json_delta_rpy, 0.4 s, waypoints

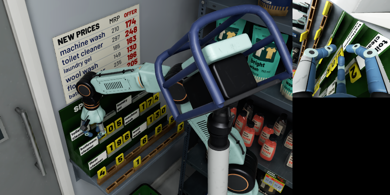R 507 197 1050, 2 0 -100, 100 -1 2, 26, tips 0 -21 147, 18 11 146, -18 11 147. Base. Camera -254 697 1954, 54 -56 -63, -73 -69 0

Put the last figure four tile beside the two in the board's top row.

{"arm": {"position": {"x": -79.4, "y": 52.2, "z": -82.2}, "rotation": {"roll": 0.7, "pitch": 1.1, "yaw": 0.6}, "thumb": {"thumb_x": 0.0, "thumb_y": -0.1, "thumb_z": 0.0}, "index": {"index_x": 0.1, "index_y": 0.1, "index_z": 0.0}, "middle": {"middle_x": -0.4, "middle_y": 0.3, "middle_z": 0.1}}, "base": {"forward": -0.1, "left": 0.1, "turn_left": 0.0}}
